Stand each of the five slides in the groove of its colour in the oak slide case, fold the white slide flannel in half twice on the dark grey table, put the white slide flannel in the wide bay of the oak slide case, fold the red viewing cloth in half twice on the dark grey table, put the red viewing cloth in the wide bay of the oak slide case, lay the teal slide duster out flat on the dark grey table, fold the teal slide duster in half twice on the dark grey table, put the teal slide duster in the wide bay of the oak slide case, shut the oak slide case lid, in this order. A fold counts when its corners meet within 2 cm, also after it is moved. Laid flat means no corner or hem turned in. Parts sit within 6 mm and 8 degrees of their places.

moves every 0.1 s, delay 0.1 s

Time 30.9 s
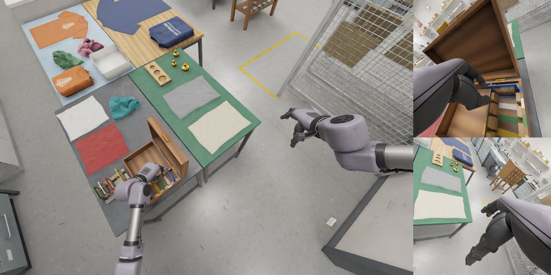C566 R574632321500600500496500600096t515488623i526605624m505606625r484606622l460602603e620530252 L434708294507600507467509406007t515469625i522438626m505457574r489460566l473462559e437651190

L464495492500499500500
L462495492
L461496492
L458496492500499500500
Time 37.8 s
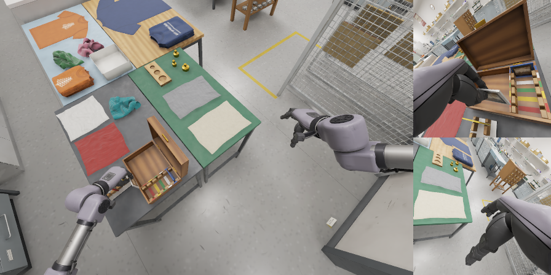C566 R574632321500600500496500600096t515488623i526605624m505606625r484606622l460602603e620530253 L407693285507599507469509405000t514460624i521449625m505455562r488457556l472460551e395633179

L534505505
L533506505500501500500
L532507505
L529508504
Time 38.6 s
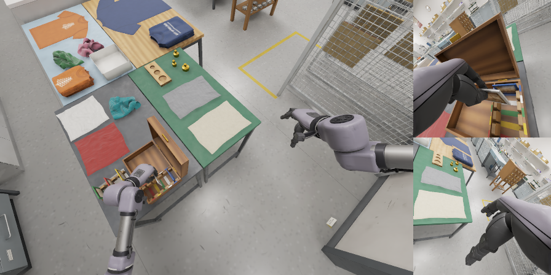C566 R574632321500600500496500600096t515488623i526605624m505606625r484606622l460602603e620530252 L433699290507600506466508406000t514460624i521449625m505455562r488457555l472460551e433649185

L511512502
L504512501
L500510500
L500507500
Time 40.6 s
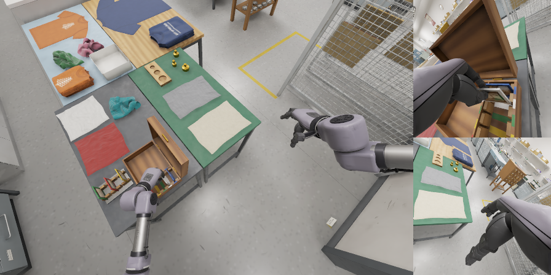C566 R574632321500600500496500600096t515488623i526605624m505606625r484606622l460602603e620530252 L438710290506599513477514404000t515460624i521448625m505455562r488457555l472460551e444649183

L500505500
L500504500
hold
L499503500t505484494
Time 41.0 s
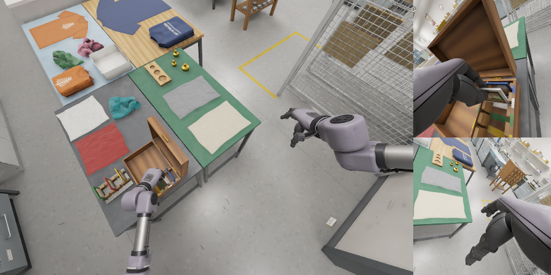C566 R574632321500600500496500600096t515488623i526605624m505606625r484606622l460602603e620530252 L438712290506599513477514404000t515460624i521448625m505455562r488457555l472460551e444649184

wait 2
L499501500
L499499500
L499497500
L500495500
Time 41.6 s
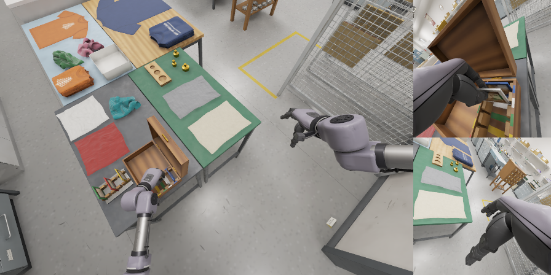C566 R574632321500600500496500600096t515488623i526605624m505606625r484606622l460602603e620530252 L438712290506599513477514404000t515460624i521448625m505455562r488457555l472460551e444649184

L500496501499501499500
L500498501497503497500
L499498502496504497500
L499498502496505497500
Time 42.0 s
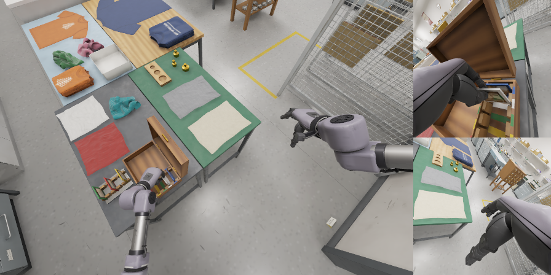C566 R574632321500600500496500600096t515488623i526605624m505606625r484606622l460602603e620530252 L438710290509599510475512404000t515460624i521448625m505455562r488457555l472460551e442650184

L499499502496505496500
L499499501496505496500
L499499501497503497500
hold
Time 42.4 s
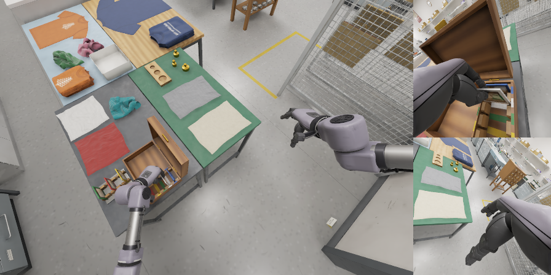C566 R574632321500600500496500600096t515488623i526605624m505606625r484606622l460602603e620530252 L438710290514599504469508405000t515460624i521448625m505455562r488457555l472460551e436650188

hold
L501501499501500501500
L501501499503500503500
L501502499503500503500
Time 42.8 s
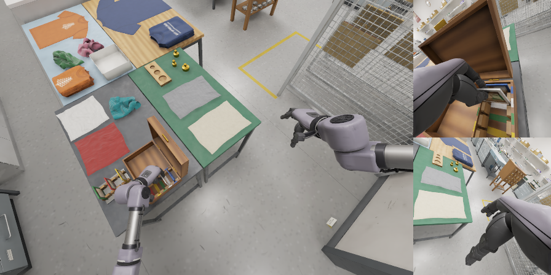C566 R574632321500600500496500600096t515488623i526605624m505606625r484606622l460602603e620530252 L438710290514599504468508406000t515460624i521448625m505455562r488457555l472460551e436650188

L501503499502500502500
L500505500
L500506500
L500505501
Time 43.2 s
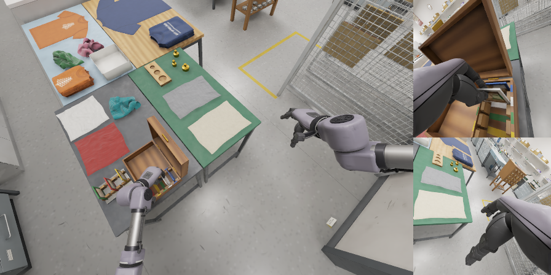C566 R574632321500600500496500600096t515488623i526605624m505606625r484606622l460602603e620530252 L438712290511599506468510406000t515460624i521448625m505455562r488457555l472460551e438650187

L500505500
L500506500
L500506500
L500504500
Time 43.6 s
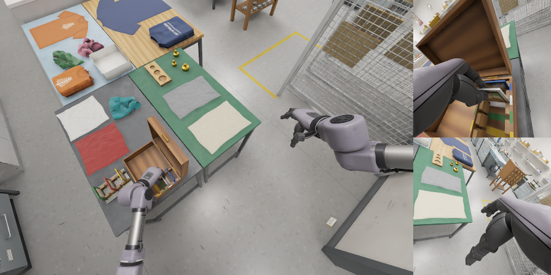C566 R574632321500600500496500600096t515488623i526605624m505606625r484606622l460602603e620530252 L438714290511599506468510406000t515460624i521448625m505455562r488457555l472460551e438650188

hold
L500500500
hold
L500500500
L500505500500499500500
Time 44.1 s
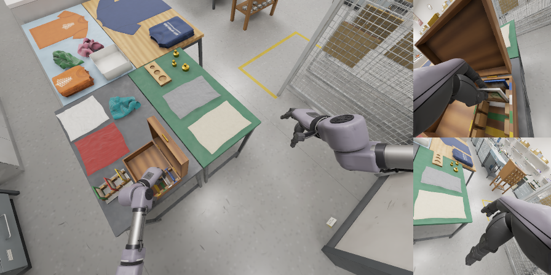C566 R574632321500600500496500600096t515488623i526605624m505606625r484606622l460602603e620530252 L438715290511599507468510406000t515460624i521448625m505455562r488457555l472460551e438650188

L500509500
L500509501
L500508500
L500507500
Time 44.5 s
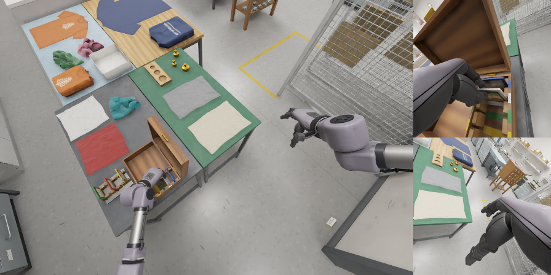C566 R574632321500600500496500600096t515488623i526605624m505606625r484606622l460602603e620530252 L438718290512599507469510405000t515460624i521448625m505455562r488457555l472460551e438650189

L500506500
L500504501
L500503500
hold
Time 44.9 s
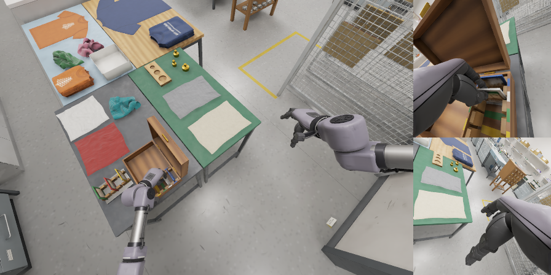C566 R574632321500600500496500600096t515488623i526605624m505606625r484606622l460602603e620530252 L438721290511599507469510405000t515460624i521448625m505455562r488457555l472460551e438651190

hold
hold
Lt502491497i499508497
Lt500499500i500501500
Lt500501500i500499500
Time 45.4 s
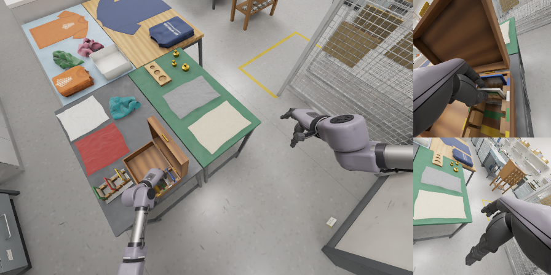C566 R574632321500600500496500600096t515488623i526605624m505606625r484606622l460602603e620530252 L438721290511599507469510405000t514460624i521448626m505455562r488457555l472460551e438651189

hold
Lt501501499i500500499
Lt501501500i500499500
Lt501505500i501495500m500500501
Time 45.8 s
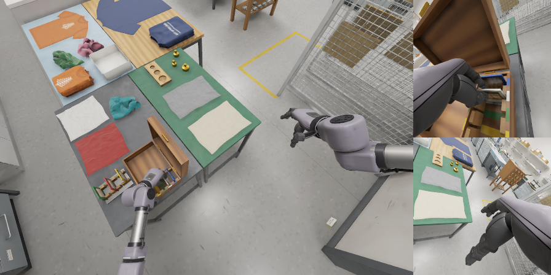C566 R574632321500600500496500600096t515488623i526605624m505606625r484606622l460602603e620530252 L438721290511599507469510405000t514463624i521446625m505455562r488457555l472460551e438651189

Lt501508500i501491499m500501505r500502504l500501504
Lt501506500i501493500m500501506r500503506l501502505
Lt500502500m500500506r500502507l501502506
Lm500500506r500501506l500501504
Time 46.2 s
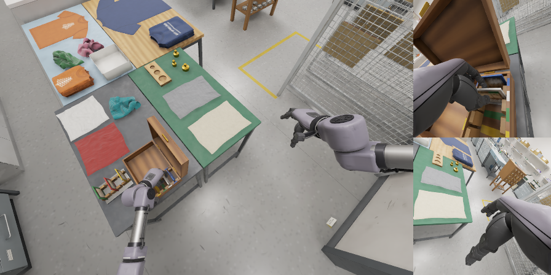C566 R574632321500600500496500600096t515488623i526605624m505606625r484606622l460602603e620530252 L438721290511599507469510405007t515469624i522438625m505456568r489459560l473462555e438651189

Lm500501505l500500503
Lm500501504r500500503
Ll500500501
Lr500500501
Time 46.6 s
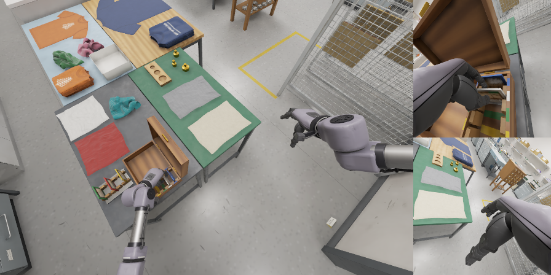C566 R574632321500600500496500600096t515488623i526605624m505606625r484606622l460602603e620530252 L438721290511599507469510405007t515469624i522438625m505457574r489460566l473462559e438651189

hold
L500498500
L500493500
L500487500
L499482500
